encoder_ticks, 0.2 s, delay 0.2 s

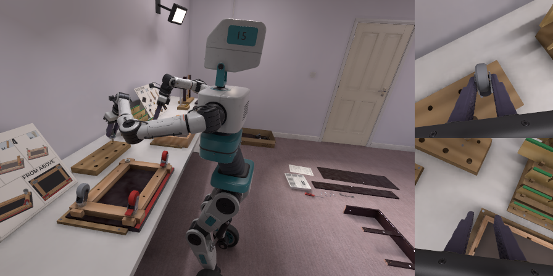R joints 94 30 -78 107 -99 89 51, 485 -56 169, 31 15 -94, 43 -90 0, 40. L joints 75 23 -65 77 -126 80 37, 671 115 105, 50 -10 -86, -19 -98 0, 28. Torso joints 350. Base. Camera -173 984 569, 26 -88 -39, -95 -31 6
3115,2389,1158,3270,926,3065,2631,40,2905,2310,1304,2922,613,2960,2469,28,350,0,0,2048

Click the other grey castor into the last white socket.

3115,2389,1158,3271,926,3065,2631,40,2862,2470,1345,3091,740,2938,2273,0,350,0,0,2048
